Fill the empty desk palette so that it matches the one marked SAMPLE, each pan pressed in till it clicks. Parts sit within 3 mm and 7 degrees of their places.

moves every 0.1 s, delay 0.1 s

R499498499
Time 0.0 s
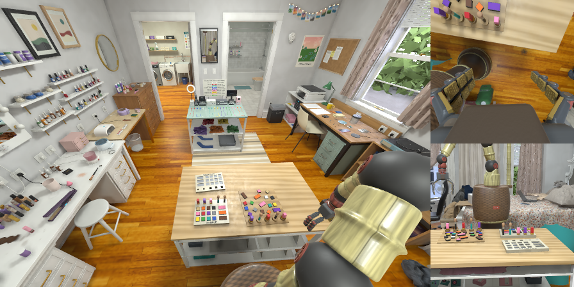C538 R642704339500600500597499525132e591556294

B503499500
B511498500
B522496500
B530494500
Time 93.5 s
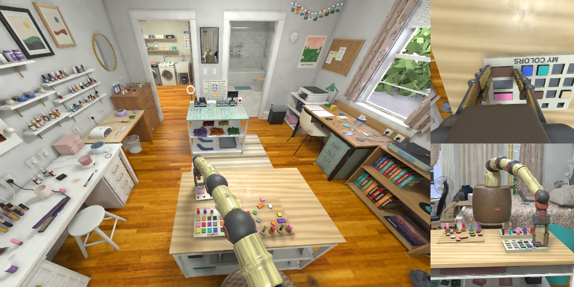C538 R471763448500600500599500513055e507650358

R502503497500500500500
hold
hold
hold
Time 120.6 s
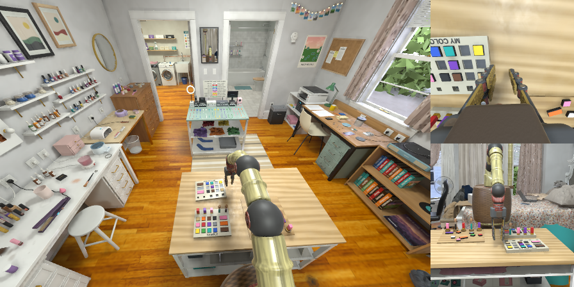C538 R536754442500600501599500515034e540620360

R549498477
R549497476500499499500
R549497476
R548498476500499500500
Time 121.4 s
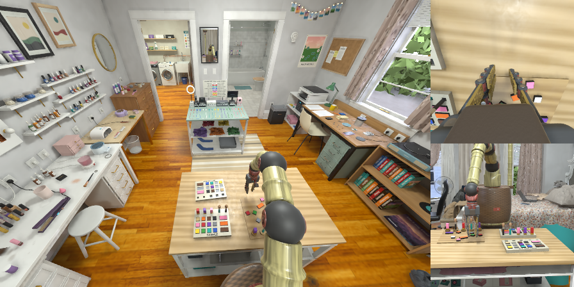C538 R574754425499600500599501517034e563609354

R547498477500499499500
R543500479
R536501484500499500500
R521504490
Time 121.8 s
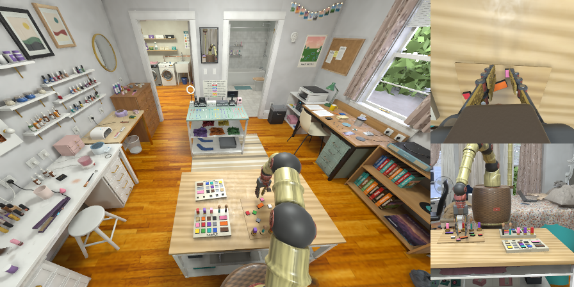C538 R593755417500600500598500518034e574607350

R508505495
R500503498
hold
hold
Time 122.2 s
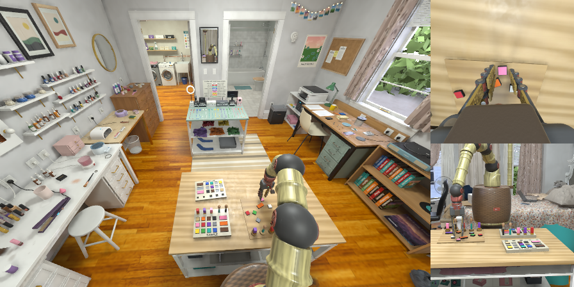C538 R598757414500600500598500519034e578608349

R499498498
hold
hold
R498498499
hold
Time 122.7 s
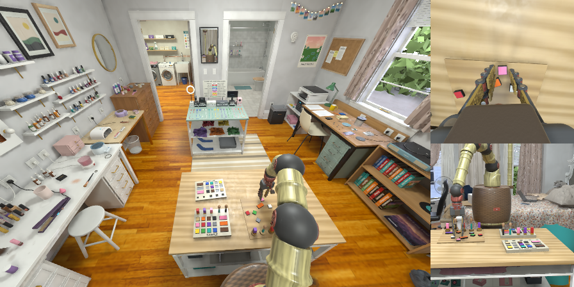C538 R598757414500600500598500519034e578608349

hold
hold
R500507498
R500516497
R500519496
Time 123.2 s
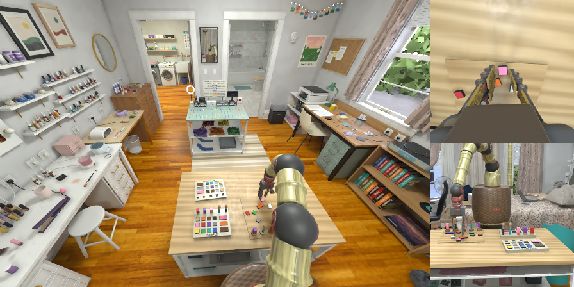C538 R598758414500600500598500519034e578609349

R500514498
R499507498
hold
R499497499
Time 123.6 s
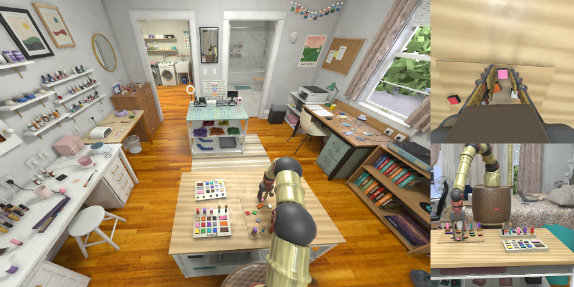C538 R598765413500600500598500519034e578614351

hold
Re500503508
hold
R500498499500499500484
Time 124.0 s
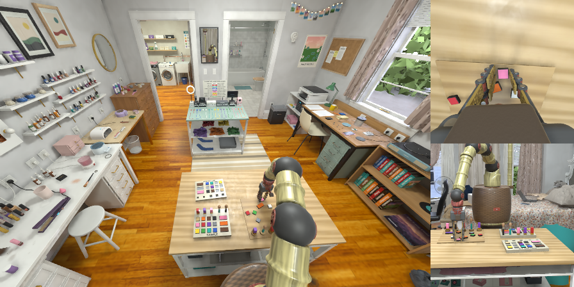C538 R598765414500600500598500519034e578614351

hold
hold
hold
hold
